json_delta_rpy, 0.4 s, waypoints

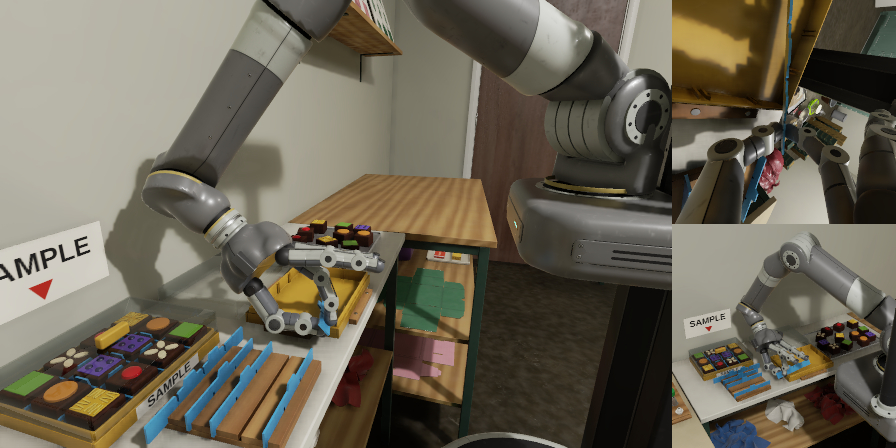R 424 192 46, -72 -12 -69, -63 -32 71, 0, tips 0 -12 176, 30 113 167, 0 8 178, -30 117 163. Camera 241 657 336, 31 -91 -28, -95 -32 0

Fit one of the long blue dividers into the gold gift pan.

{"arm": {"position": {"x": 3.3, "y": 0.7, "z": 3.0}, "rotation": {"roll": 1.4, "pitch": -6.3, "yaw": -3.2}, "thumb": {"thumb_x": 0.0, "thumb_y": 9.8, "thumb_z": -3.9}, "index": {"index_x": 0.0, "index_y": -6.4, "index_z": 4.1}, "middle": {"middle_x": 0.0, "middle_y": -14.8, "middle_z": -7.0}, "ring": {"ring_x": 0.0, "ring_y": -12.8, "ring_z": 8.6}}}
